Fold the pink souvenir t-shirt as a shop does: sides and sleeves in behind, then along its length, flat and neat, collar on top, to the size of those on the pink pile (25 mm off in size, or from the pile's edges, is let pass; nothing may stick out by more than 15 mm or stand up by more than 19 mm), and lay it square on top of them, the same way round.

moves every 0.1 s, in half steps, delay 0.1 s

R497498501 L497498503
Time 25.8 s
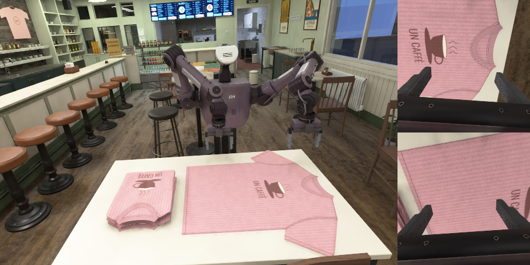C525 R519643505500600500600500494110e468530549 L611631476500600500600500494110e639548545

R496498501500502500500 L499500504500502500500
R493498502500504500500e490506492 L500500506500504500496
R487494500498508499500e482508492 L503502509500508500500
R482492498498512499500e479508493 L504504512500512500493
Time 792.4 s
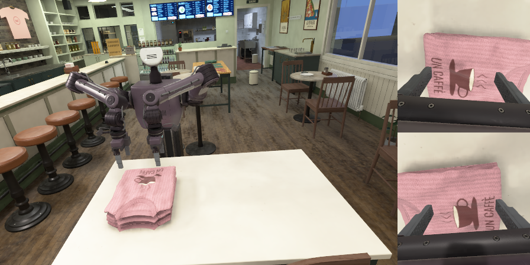C525 R402640482500600500500500600108e348551531 L446640482500600500500500400109e508551519

R502528475 L501528477
R503528478 L499526477
R502522482 L499524483
R502516488 L499516489
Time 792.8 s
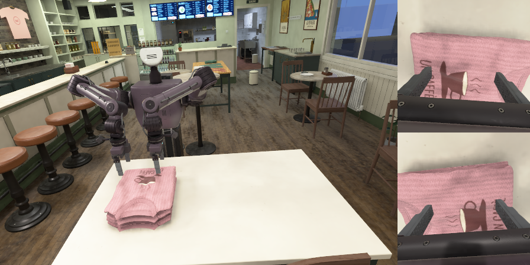C525 R403647476500600500500500600108e351554527 L446647476500600500500500400109e505554517

R502506494 L499506496
hold
hold
hold
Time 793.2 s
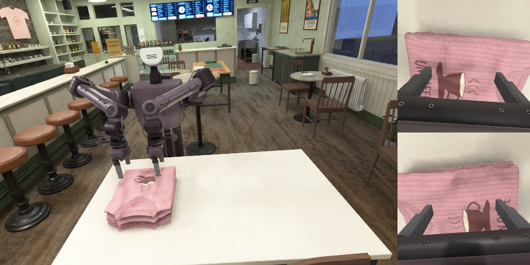C525 R403648475500600500500500600108e352556526 L446648475500600500501500400109e505555516

hold
R500500494 L501500492
R500500481 L501500479
R500498468 L500500468
R501498460 L501498460
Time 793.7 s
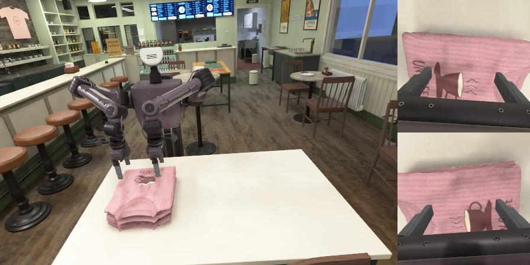C525 R403648473500600500500500600108e353556525 L446648473500600500501500400109e503555515

R501500458 L501498458
R501500460498498499500 L501498460499500502500
R500498468 L500498468
R501496479 L501498477
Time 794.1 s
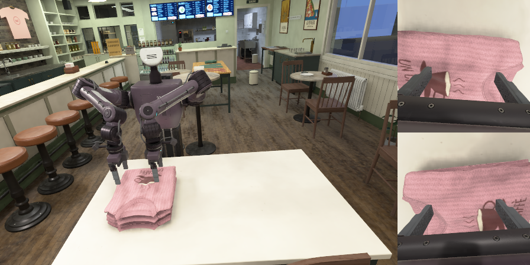C525 R403649463500600500499500600108e359558522 L446649463500600500501500400109e499557514

R501498490 L501498490
hold
R499498504
R499498504
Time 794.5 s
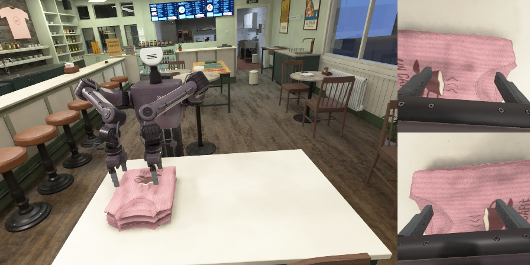C525 R403648460500600499499501600108e361558521 L446648460499600500501500400109e497558513

hold
hold
R499500502 L506498502499500502500
R500502500500500500497 L509500503501500504500
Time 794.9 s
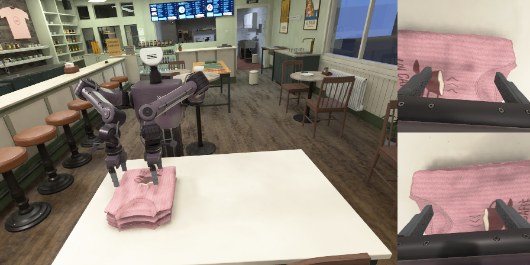C525 R403648460500600499499501600108e361558521 L446648460499600500501500400109e497558513

R500502500 L516500503499500508500
R499504497 L524500504501498511500e536502506
R497506495 L530500506499498515500
R497508495 L536502506500500519500
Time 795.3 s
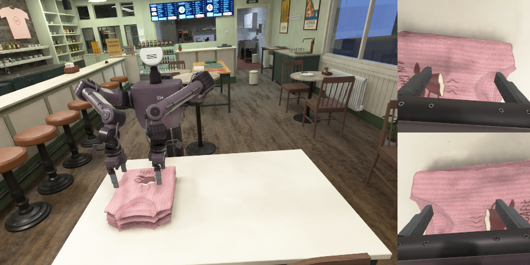C525 R403649459500600500499500600106e362559521 L450649460493600500501500400109e503558514

R498510493500500500486 L540504507499500523500
R497512491500500500478 L542506507498500525500
R497512491 L540506507500500525500
R495510490500500500492 L538508506500500525500
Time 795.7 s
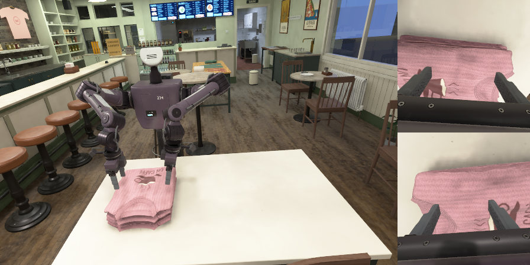C525 R402652456500600500499500600083e363561520 L459650461475597499501500400109e521562518

R495510490 L534508507500500525500
R494512492500500500493 L529508508500500525500
R494512492 L527508507500500525500
R495512490500502500492 L525510508500500525500
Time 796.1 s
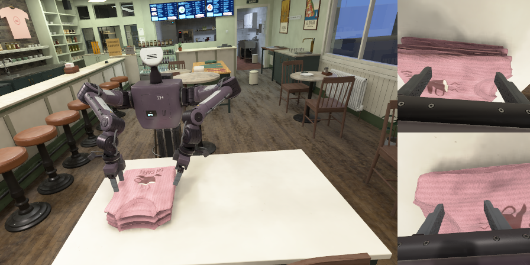C525 R402655454500600500499500600068e365563518 L466652462457590499501500400109e535568525

R495510490 L523512508500500525500
R494510492500500500492 L523514508499500523500
R492512491 L521514507499500523500
R492512491500500500492 L518516508500500525500
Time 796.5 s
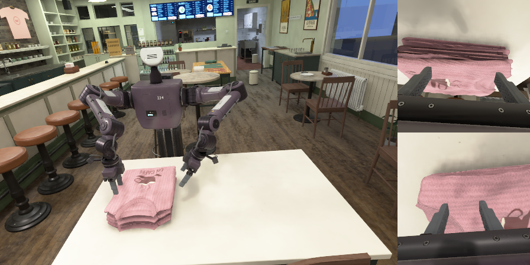C525 R401657451500600501499499600052e367566517 L472655463441581499501500400109e544576531

R494512492 L518518508500500525500
R494512492500500500494 L516520508500500525500e516526514
R494510492 L513520506499500523500
R496508492498500499497 L510516508500500519500
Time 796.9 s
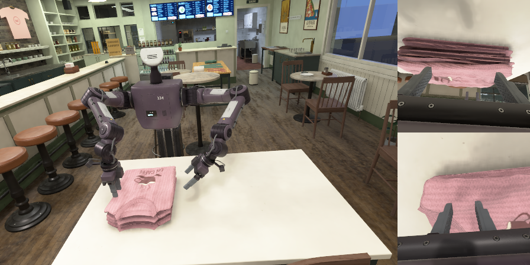C525 R400660448500600501499499600038e369569516 L476660464427568499501500400109e550582536

R495506496 L506512506499500516500
R494506498 L504510506500500513500
R496504499 L503508505499500508500
L501506504500500506500
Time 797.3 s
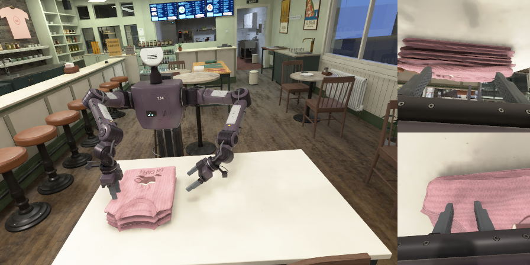C525 R399662447500600500499500600035e370570515 L477663465419559500501500400109e551587538

hold
R497498503500500500497
hold
hold
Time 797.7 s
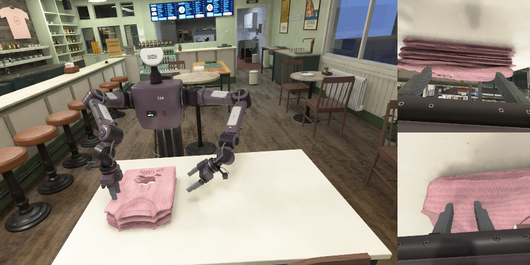C525 R399662447500600500499500600035e370571515 L478664466418557500501500400109e552588538

R499500504
hold
hold
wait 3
R496498505 L495496503
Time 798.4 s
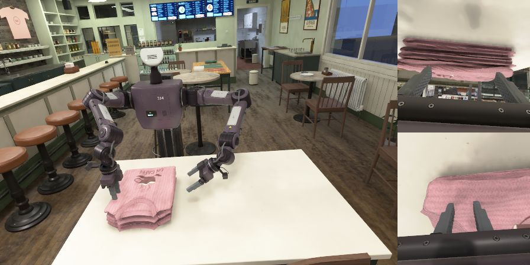C525 R399662447500600500499500600032e371571515 L478664466418557500501500400109e552588538

hold
hold
hold
R497502503
R497508503
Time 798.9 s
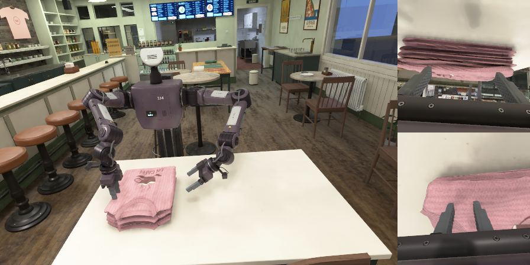C525 R399662447500600500499500600032e370571515 L477663466418558500501500400109e552588538

R497510503
R497508503
hold
R499500504
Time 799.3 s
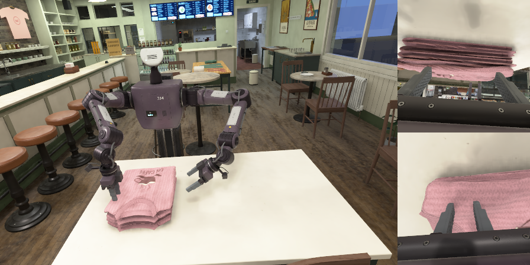C525 R399664447500600500499500600032e370572515 L477663465418558500501500400109e552588538

hold
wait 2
R499504504
R499508502e506520494
R499510502e507526492
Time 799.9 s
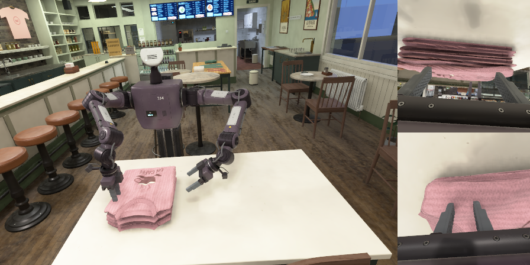C525 R399665447500600500499500600032e370572515 L477663466418557500501500400109e552588538

R499510504
R499512504
R501510503
R501510504
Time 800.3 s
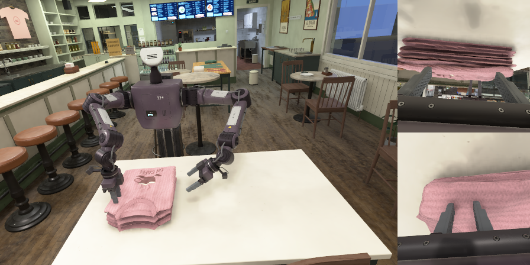C525 R400668446500600500499500600032e370575514 L477663466418558500501500400109e552588538

R501510504
R499510504
R499510504
R501510504
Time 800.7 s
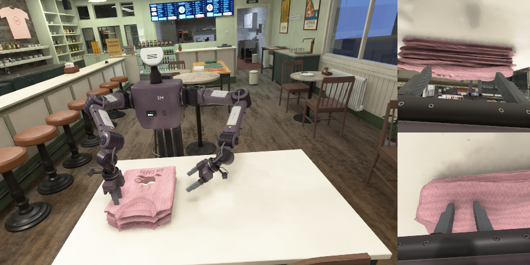C525 R400670446500600500499500600032e370577513 L477663466418557500501500400109e552588538

R501512504
R499512504
R499498504
R499498504500500500500
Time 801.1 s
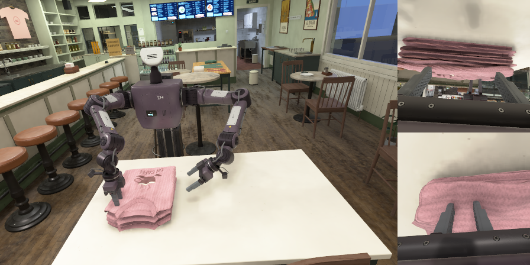C525 R400671446500600500499500600032e371578513 L477663466418557500501500400109e552588538

hold
hold
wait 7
R499504504
R499506504
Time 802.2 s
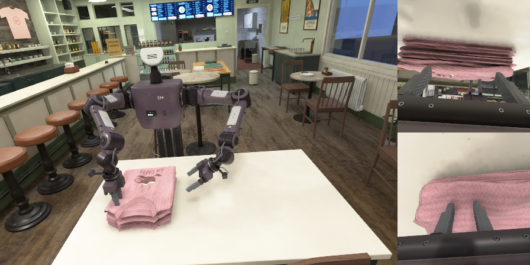C525 R400671446500600500499500600032e371577513 L477663466418557500501500400109e552588538

R499506504
R498508506
hold
R499508504
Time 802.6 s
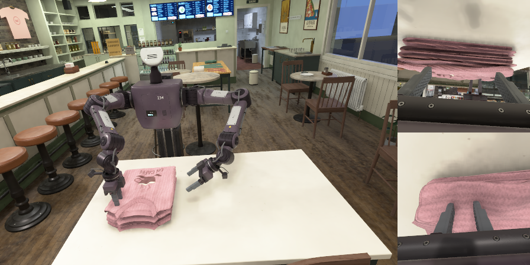C525 R400671446500600500499500600032e370578513 L477663466418557500501500400109e552588538

hold
hold
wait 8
R498498506
R498484506
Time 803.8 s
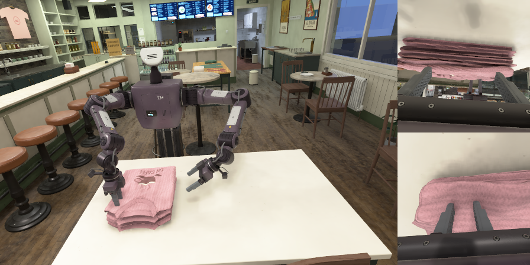C525 R400671446500600500499500600032e371578513 L477663466418557500501500400109e551588538

R499470504
R498460506500500500497
R496470511
R494488519500500500496
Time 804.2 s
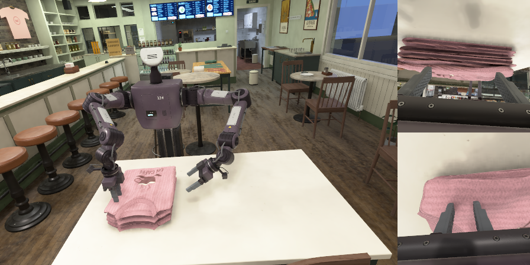C525 R400665447500600500499500600032e370574514 L477663465418557500501500400109e552588538

R489500532
R485502546
R483502558500500500497
R483502564
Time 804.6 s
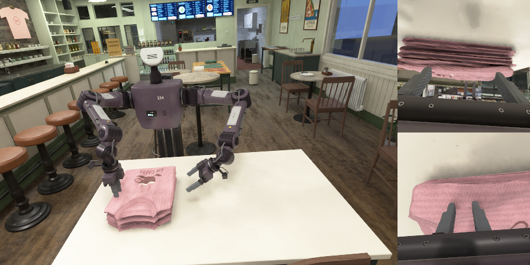C525 R398665454500600500499500600025e362572516 L477663465418557500501500400109e552588538

R486502554
R489502539
R493500521
hold
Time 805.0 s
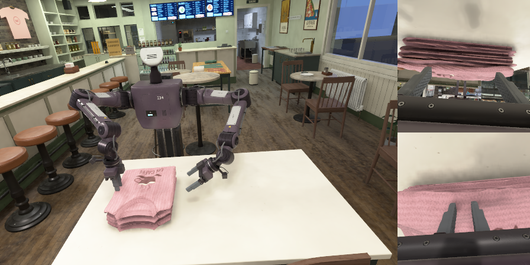C525 R396665464500600500499500600025e352570519 L477663466418557500501500400109e552588538

R499500502
hold
hold
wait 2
R497500501
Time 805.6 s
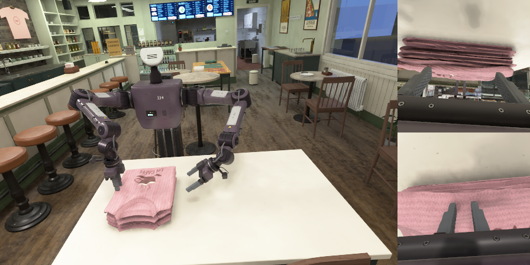C525 R395665464500600500499500600025e351570519 L477663466418558500501500400109e552588538

R497504501
R499508502
R499510502
R499510502498500499497e508502496
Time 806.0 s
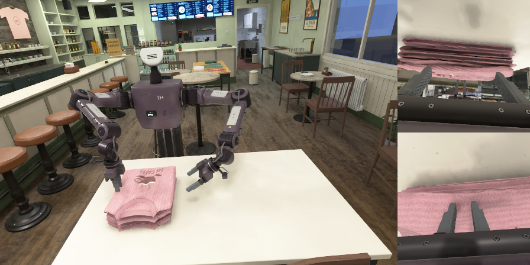C525 R396667464500600500499500600025e351571519 L477663466418557500501500400109e552588538

R499510504
R499510504
R499510504500500500496
R499510502500500500509
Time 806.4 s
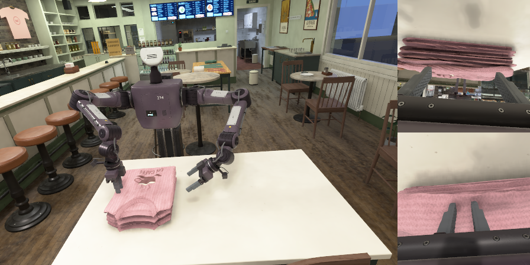C525 R396669464500600500499500600022e352571519 L477663466418557500501500400109e552588538

R499512502
R499512502
R499510504
R499512504
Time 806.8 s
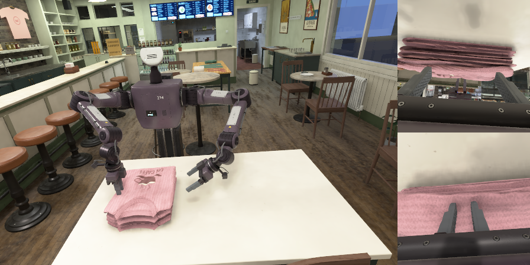C525 R396671464500600500499500600023e352572518 L477663466418557500501500400109e552588538

R499516504
R497498503
hold
hold
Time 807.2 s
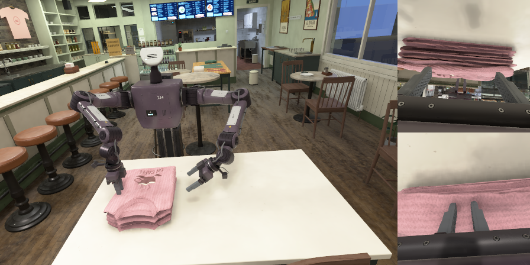C525 R396671464500600499499501600024e352572518 L477663466418558500501500400109e551588538

hold
R499500504
hold
hold
R497506503
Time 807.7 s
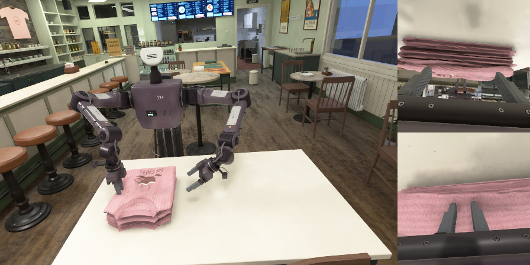C525 R396671464500600499499500600024e352573518 L477663466418558500501500400109e552588538

hold
R499506504
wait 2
R497508503
hold
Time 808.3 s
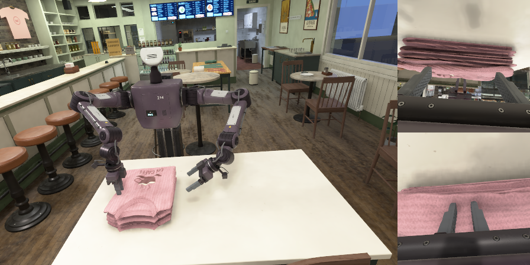C525 R396672464500600499499501600024e352573518 L477663466418557500501500400109e551588538

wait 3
R499498504
R499486504
R497470501
R499456502
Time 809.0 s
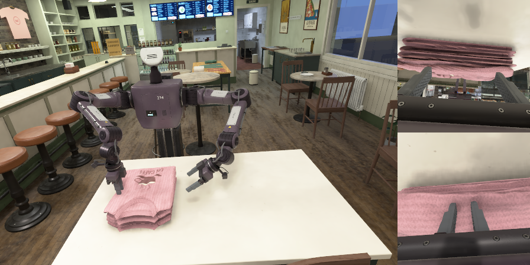C525 R396670464500600500499500600024e352572518 L477664465418558500501500400109e551588538

R503466503
R508486501500502500497
R520498496
R533500490
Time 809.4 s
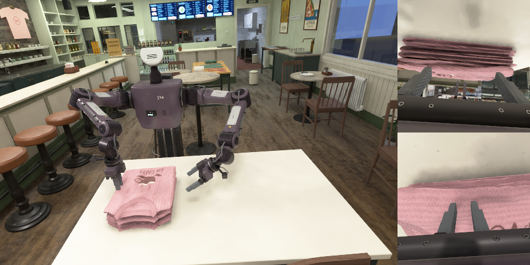C525 R397664464500600500500500600024e352569519 L477663466418557500501500400109e552588538

R547500486
R558502485501500498500
R564502485
R562502485500500500500
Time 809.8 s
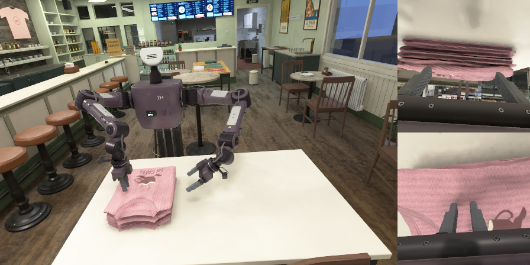C525 R407665461500600500500500600021e361571516 L477663465418557500501500400109e552588538

R549502487
R532502492
R513500498
hold
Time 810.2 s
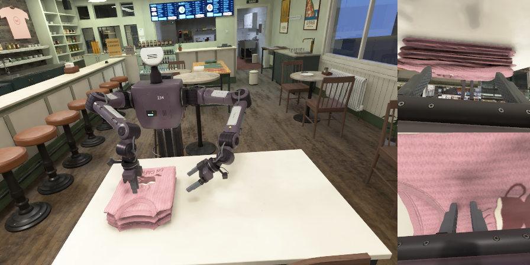C525 R419665457500600501500499600021e373574514 L477664465418557500501500400109e552588538

hold
hold
R497500503500498500500
R497504503
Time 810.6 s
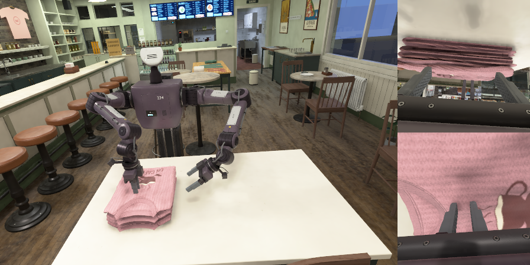C525 R419665457500600500500500600021e373574514 L477663466418558500501500400109e552588538

R497508503e509504499
R499510504e511502499
R499510504
R497510501
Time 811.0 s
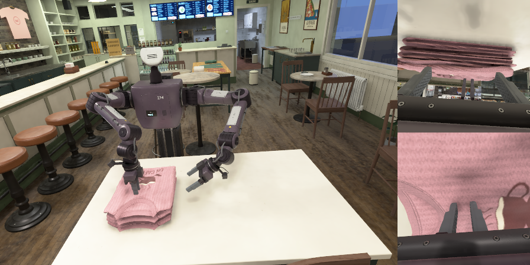C525 R419667457500600501499499600021e374574514 L477663465418557500501500400109e552588538

R497510501
R499510504
R499510504
R499510504
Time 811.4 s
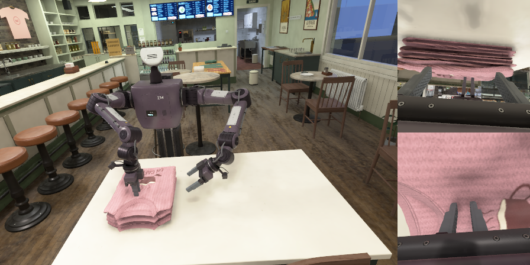C525 R419669457500600500499500600021e374575513 L477663466418557500501500400109e552588538

R497512503
R497512503
R497512503
R497498503
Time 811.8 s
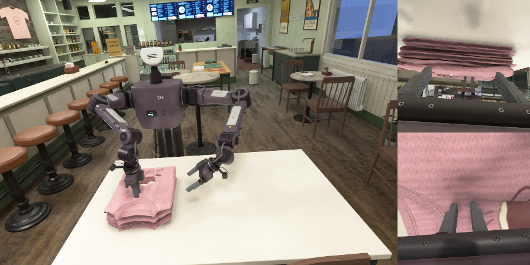C525 R419671457500600500499500600021e374576513 L477663466418557500501500400109e552588538

hold
hold
hold
hold
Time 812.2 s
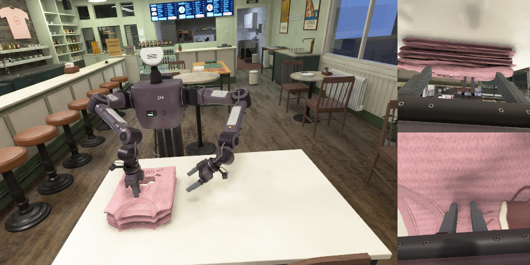C525 R419671457500600500499500600021e374576513 L477664465418557500501500400109e551588538

hold
hold
R499504504
R498506506
R497506503
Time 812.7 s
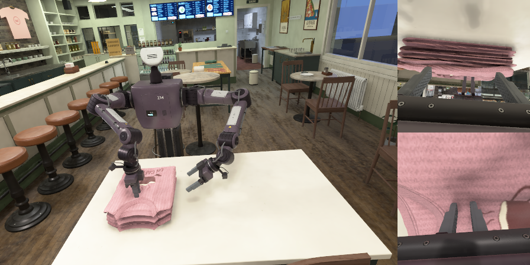C525 R419671457500600500499500600021e374576513 L477663466418557500501500400109e552588538

R497506503
R498506506500500500500
R497508503
R497508503
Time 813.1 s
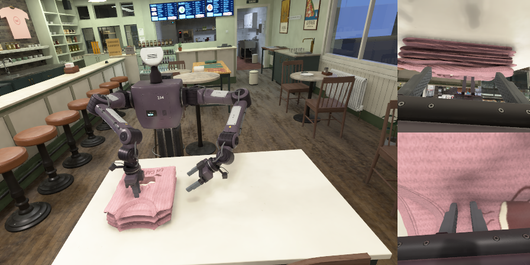C525 R419671457500600500499500600021e374577513 L477663466418557500501500400109e551588538

hold
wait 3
R496500505
R496494505
R499482504
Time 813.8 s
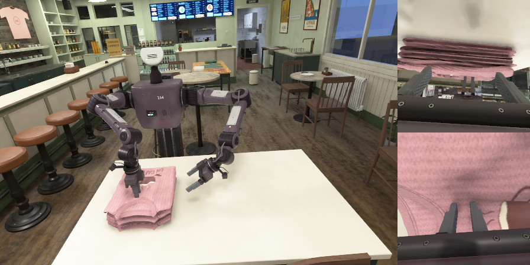C525 R419671457500600500499500600021e374576513 L477663466418557500501500400109e551588538

R499468504500500500506
R496460505
R494458504500500500527
R491458503
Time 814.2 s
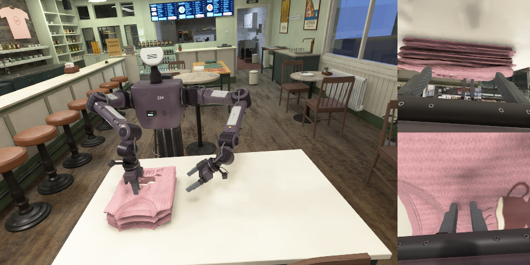C525 R419665457500600500499500600021e373573514 L477663465418557500501500400109e552588538

R486460504500500500539
R477464507
R470466509500500500531
R463466509
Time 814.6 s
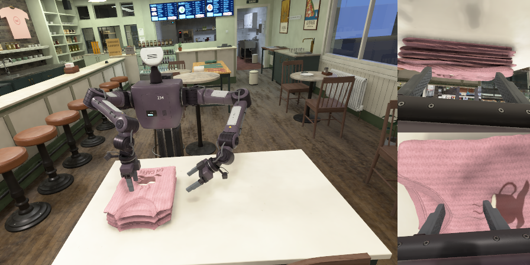C525 R416657458500600500499500600068e371569515 L477663465418557500501500400109e552588538

R459470510500500500523
R456474511
R459478510500500500508
R470484509
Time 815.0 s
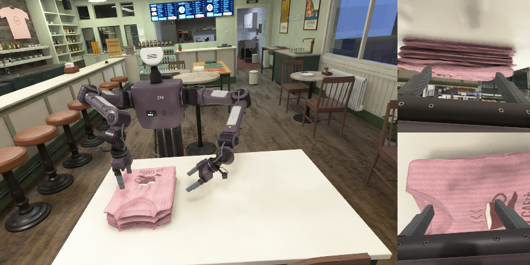C525 R408651459500600500499500600105e363564518 L477663466418557500501500400109e552588538

R481492506
R491496503e504494501
R495498503
hold
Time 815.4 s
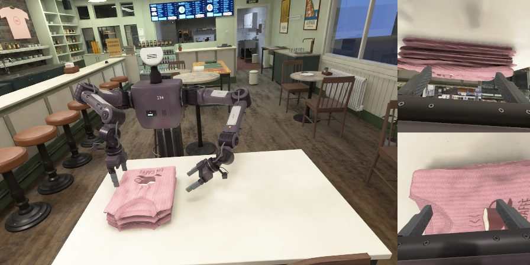C525 R403648460500600500499500600110e360562520 L477663466418557500501500400109e552588538

hold
R496498507 L497494503499500497500
R494496511501500498500 L499488504499500496500
R491492514 L500480506501500492500
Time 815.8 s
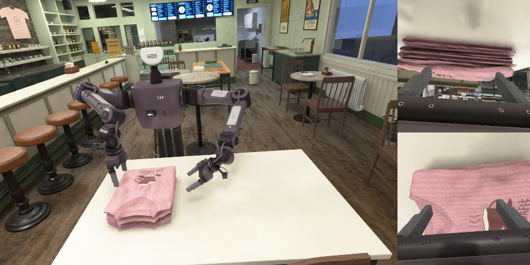C525 R403648460500600500499500600110e359562520 L477663466419558499501500400109e552587538

R486488518499500497500e486488510 L499474508499500489500
R483486526499500496500e480480517 L501466511499500485500
R479484531e473482518 L501460515500500481500
R477480532499500496500 L499456516501500479500
